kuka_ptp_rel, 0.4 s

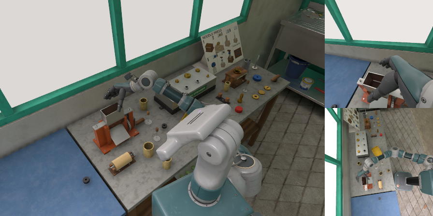R joints 69 24 -52 72 78 -59 37, 689 41 254, -15 65 -74, 97 22 -1, 96, tips 15 -12 123, 21 104 125, 4 106 125, -13 106 122, -28 101 104. Torso joints 672. Base. Camera -123 232 1005, 62 -36 -69, -47 -88 3

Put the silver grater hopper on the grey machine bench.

PTP_REL {A1 -1.63, A2 -0.12, A3 -0.47, A4 0.81, A5 -1.45, A6 1.57, A7 0.93}
GRIP(73.8)
SET_thumb({thumb_x 0.0, thumb_y 11.3, thumb_z 1.0})
SET_index({index_x 0.0, index_y -9.6, index_z 0.1})
SET_middle({middle_x 0.0, middle_y -9.5, middle_z -0.2})
SET_ring({ring_x -0.1, ring_y -8.8, ring_z 0.4})
SET_little({little_x 0.1, little_y -6.2, little_z 2.2})
